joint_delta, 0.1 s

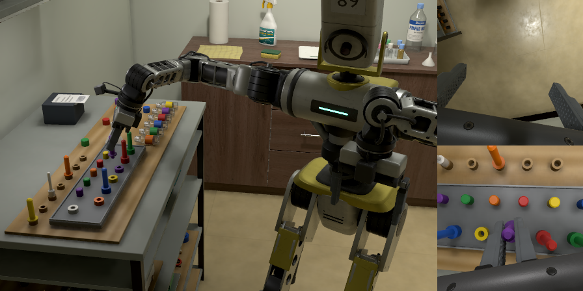R joints 109 106 -99 118 -112 88 59, 329 -541 976, 28 -32 -90, -75 -66 0, 12. L joints 110 49 -86 116 110 -101 69, 362 179 1061, 0 0 -100, 0 100 0, 110. Torso joints 381. Base. Camera 1214 410 1607, -74 -50 -45, -56 83 1

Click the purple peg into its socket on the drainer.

R489506490530496493523488 L500500500501500500500500
